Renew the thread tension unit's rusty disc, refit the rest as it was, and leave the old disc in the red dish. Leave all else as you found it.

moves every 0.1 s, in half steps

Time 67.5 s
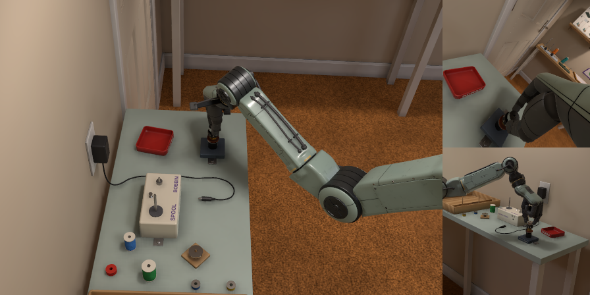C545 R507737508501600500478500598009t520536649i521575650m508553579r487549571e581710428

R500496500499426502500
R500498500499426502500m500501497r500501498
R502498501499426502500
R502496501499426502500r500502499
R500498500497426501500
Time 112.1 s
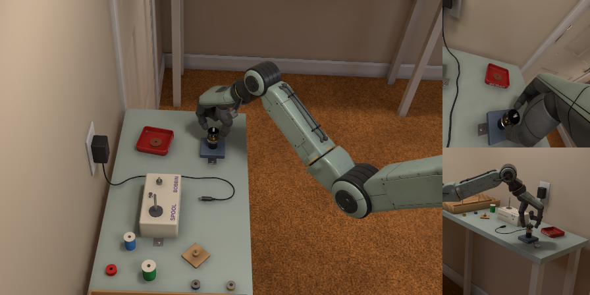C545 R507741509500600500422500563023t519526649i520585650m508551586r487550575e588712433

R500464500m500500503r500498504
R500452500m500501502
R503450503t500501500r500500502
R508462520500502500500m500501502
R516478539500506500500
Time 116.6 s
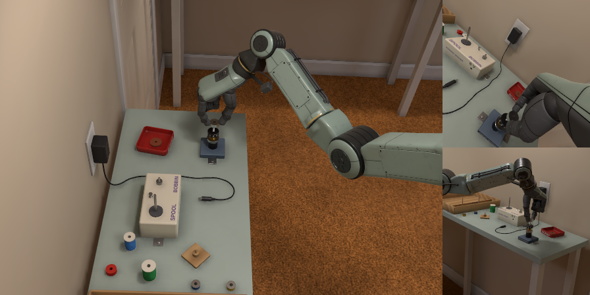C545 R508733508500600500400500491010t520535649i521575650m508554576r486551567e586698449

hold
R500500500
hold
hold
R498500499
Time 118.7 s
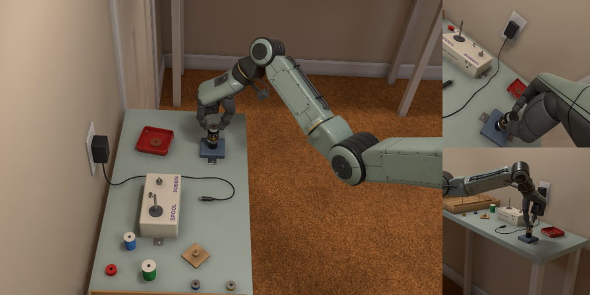C545 R507737508500600500400500503010t519535649i521574650m508554576r486551567e587702446

R501502498500568500500
R501500498502574501500
R500500500503574499500
R500502500501574498500
R500502500500572500500
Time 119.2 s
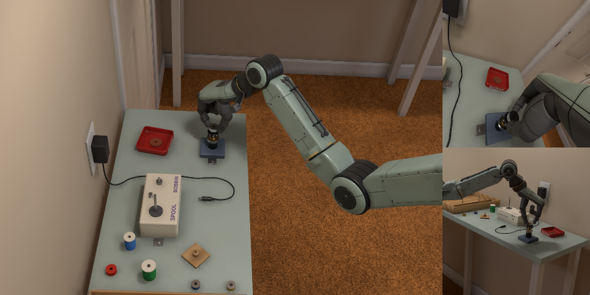C545 R507737508500600500420500560010t518535648i521575650m508554576r486551567e587711434

R498500499500572500500t503512497
R499500497501574498500
R499502497501574498500
R498502499501576498500
R498500499501578498500
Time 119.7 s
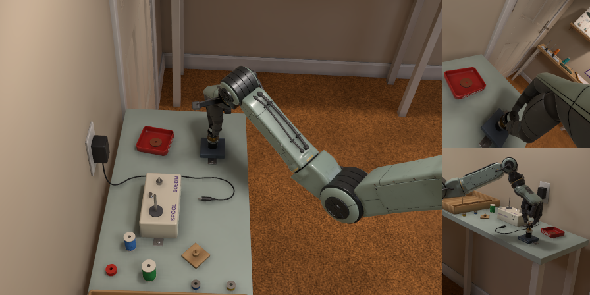C545 R508737509499600500484500599010t519535648i521575650m508554576r486551567e579709428

R498500499501578498500
R498500499499576497500
R498500499499570497500
R496500499499566497500
R498500499499556497500t502506499i501494499
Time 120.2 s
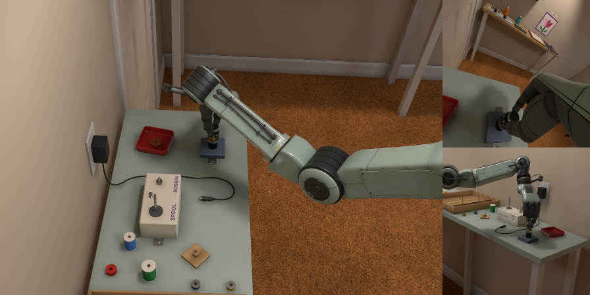C545 R508737509499600500545500589010t519536648i521575650m508554576r486551567e565695432

R498500499499540497500t501500500i500499500
R499500497499508497500t500499500i500501500
R499500497498472499500
R498500499500450500500t500499500
R500500500500442500500t500498500i500500499
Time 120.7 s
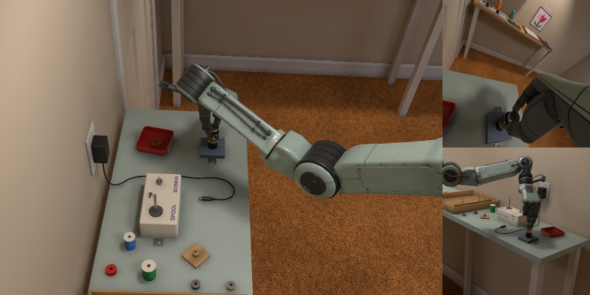C545 R507737509500600500548500588012t518534649i521577650m508554576r486551567e565696431

R501502498500434500500t500497500i499502499
R500502500500426500500
R500500500500422500500i500502500
R502500501499422502500m500500502r500499502
R502500501499424502500t501500500m500499507r500498506
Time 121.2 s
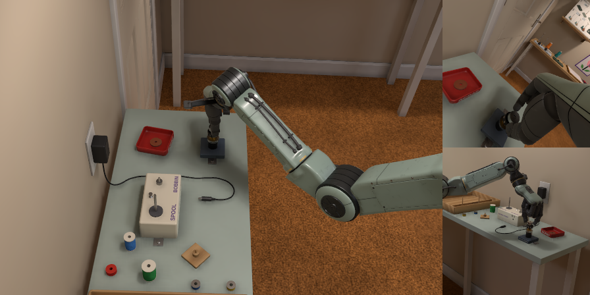C545 R507737508501600500481500598017t518531648i520580650m508554576r486551568e579709428

R502500501499426502500m500498509r500499506
R500500500499426502500m500498506r500499507
R500502500499426502500m500498505r500499506
R499500502497428501500m500500503r500499505
R501500503497428501500m500501504
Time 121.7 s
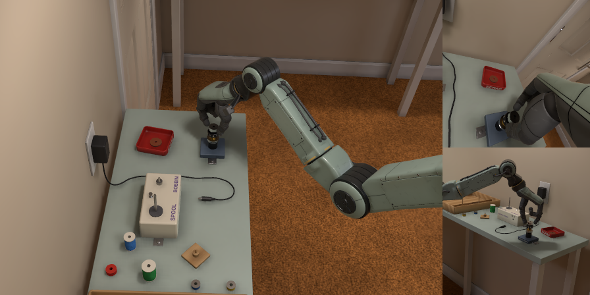C545 R507737508501600501422500562015t519531649i521580650m508551587r486549578e587711434

R502500501497426501500m500501502
R500500500498424499500m500501502
R500500500498424499500
R500500500497430501500
R500500500497434501500
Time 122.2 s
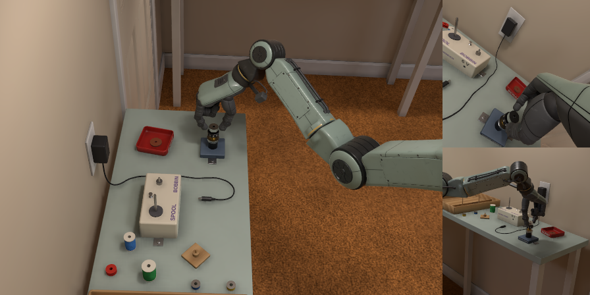C545 R507737508500600501400500497016t519531649i521580650m508552589r486549579e586701447

R502498501498436499500t500501500
R502498501498454499500t500504500i500497500
R503502499498476499500t500505500
R503504499500494500500t500504500i500496500
R501500498500508500500t500501500i500496500
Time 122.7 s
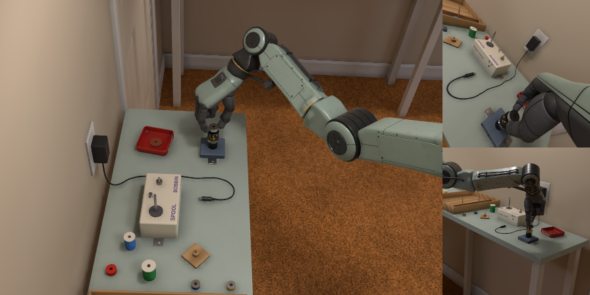C545 R508737508500600500407500463011t519535649i521578650m508552589r486549579e583690455

R500500500500530500500t501499500i500499500
R500502500500552500500t501504499i500497499
R500502500500562500500t501510498i501493498m500500497r500500497
R501500498500566500500t502513497i502489497m500499496
R501500498500570500500r500500496
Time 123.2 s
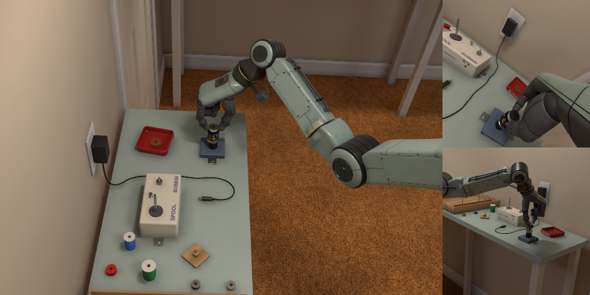C545 R508737508500600500400500509009t518537648i521576650m508552587r486549577e587703445

R498500499500574500500t503512497i502488497m500500496r500500497
R498500499502574501500m500500496r500500497
R499500497503574499500i501489497m500500496r500501497
R499500497501572498500m500500496r500501497
R498500499501572498500
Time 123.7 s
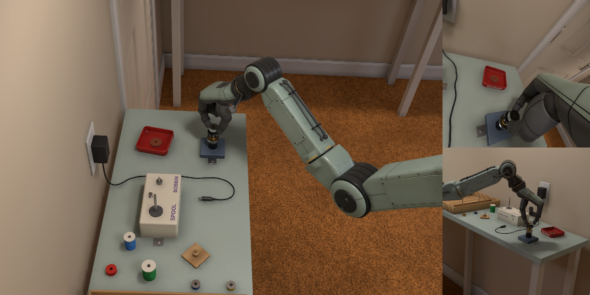C545 R508737508500600499430500571008t518537648i521576650m508552581r486549572e587712433

R498500499501574498500t504512497m500500496r500501497
R498500499501574498500
R498500499501574498500
R498500499501574498500m500502499r500501498
R498500499501578498500
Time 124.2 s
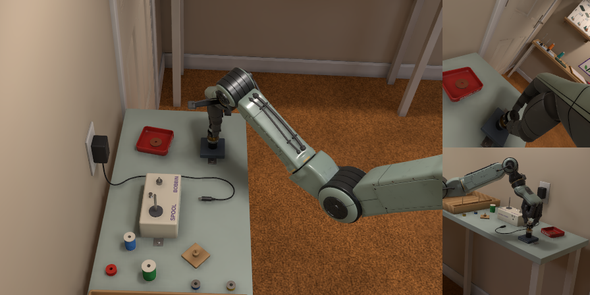C545 R508737508499600499492501600008t518537648i521576650m509553577r486551569e578709428

R498500499501578496500
R498500499501572496500
R498500499499568497500
R500498500499562497500t503509498i501492498
R500498500499546497500t501503499i500497499
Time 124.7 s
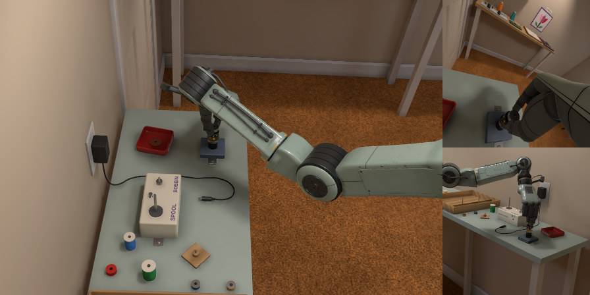C545 R508737508499600500556500583009t518537648i521576650m509554576r486551568e564694432

R500498500499530497500t500499500i500501500
R500498500498514499500
Ri500501500
R500500500500500500500t501499500i500501500
Rt501497500i500503500
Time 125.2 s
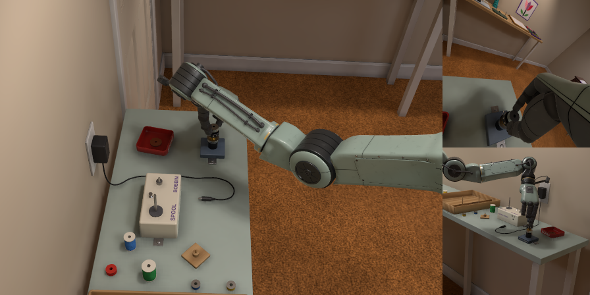C545 R508737508500600500567500574012t518534649i521578650m509554576r486551568e561688434

R498500499500496500500i500502500
R500500500500474500500m500499503r500499502
R500500500500452500500m500499507r500499506
R503500499500442500500i499501500m500498509r500497508
R501500498500436500500m499500507r500498508
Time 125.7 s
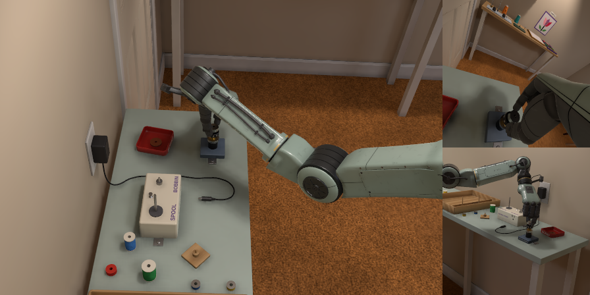C545 R507737508500600500541500591015t519532649i521580650m509552583r486549573e567698430

R502502501500428500500m499500506r500499506
R502502501500424500500m500500503
R500500500499424502500t501500500m500500503
R500500500499424502500
R500500500499424502500
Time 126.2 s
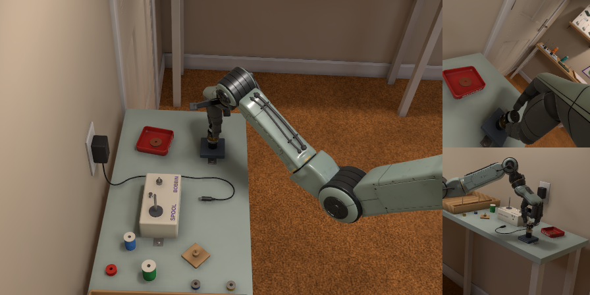C545 R508737508501600500472500596015t519532649i520581650m508552589r486548579e581710428

R500500500499426502500r500500501
R501500503499428502500
R502502501499428502500
R500500500499426502500
R500500500497426501500
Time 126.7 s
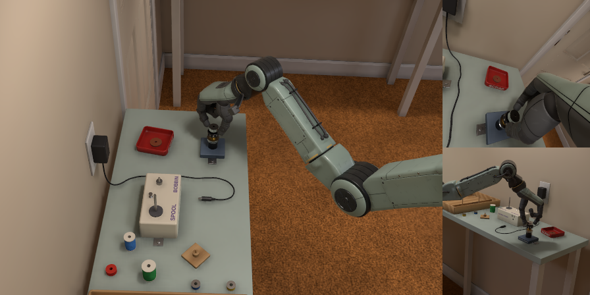C545 R508737508500600501417500555016t519532649i520581650m508552589r486548580e588711435

R499500502498426499500
R499500502498426499500
R500500500497426501500
R502498501497432501500
R502498501497440501500
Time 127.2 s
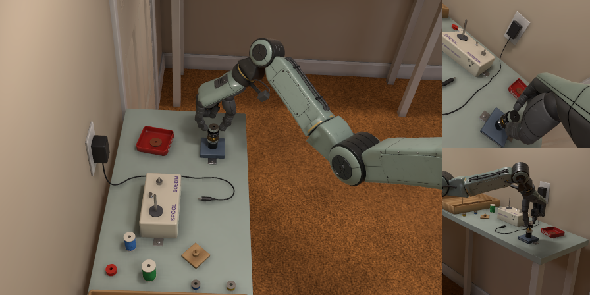C545 R508737508500600501401500490016t519532649i520581650m508552590r486548580e586699448

R500498500498442499500
R500500500498452499500t500503500i500497500
R500500500500470500500t500505500i501496500
Ri501496500
R501498498500504500500t500501500i501496500
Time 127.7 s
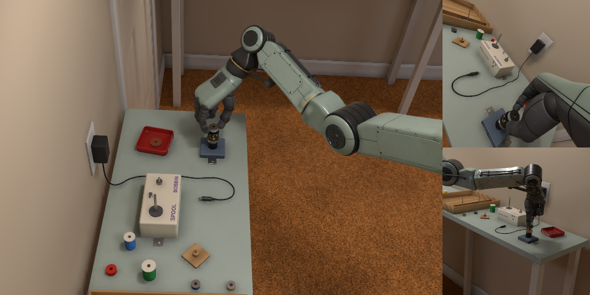C545 R508737508500600500410500456011t520535649i521578650m508552590r486548580e582687456

R500498500500522500500t500502499i500498499
R500500500500542500500t500507498i500493498m500500498r500500498
R500500500500554500500t501512497i501489497m500499496r500500496
R500500500500560500500t502512497
R500500500500568500500i502490497m500500496r500500496
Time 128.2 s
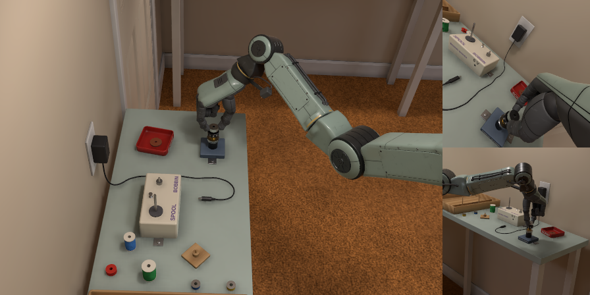C545 R508737509500600500400500494008t519537648i521576650m508552586r486549577e586700448

R501500498500572500500t503512497i502489497m500500496r500500497
R501500498500574500500m500500496r500500497
R498500499500574500500m500500496r500501497
R499500497501574498500
R499500497501572498500i501490497m500500496r500501497
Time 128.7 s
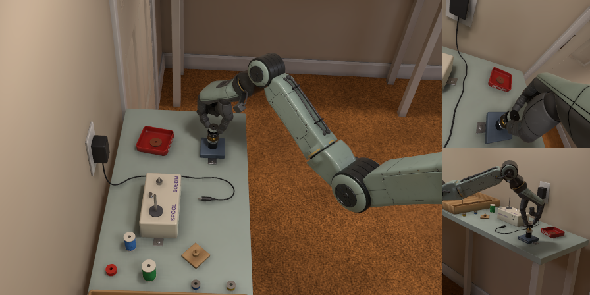C545 R508737508500600499420500560008t519537648i522576650m508552580r486549572e588711435

R498500499503572499500
R498500499503574499500m500501497r500501497
R498500499501574498500
R498500499501574498500
R498500499501576498500m500501499r500501499
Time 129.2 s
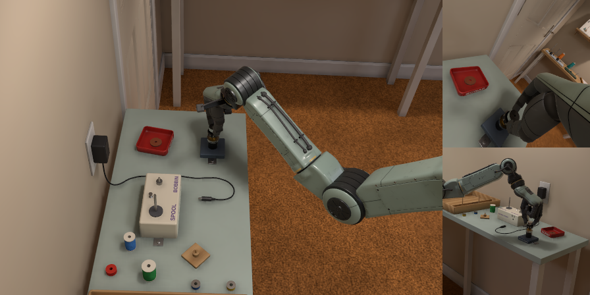C545 R508737508499600500477500597008t519537648i521575650m508553576r486551568e581711428

R498500499499578497500
R498500499499578497500
R498500499501574498500
R498500499501570498500
R498500499499564497500t504509498i501492498
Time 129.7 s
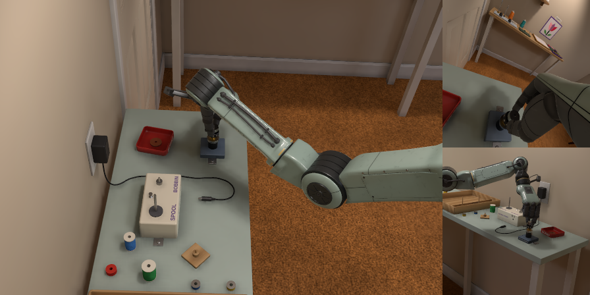C545 R508737508499600501546500589009t518537648i521576650m508554576r486551567e567698430

R500500500499548497500t501503499i500497499
R500500500499526497500t500499500i500501500
R500500500499488497500
R500500500498456499500t501500500i500501500
R501500498498442499500t501499500i500501500
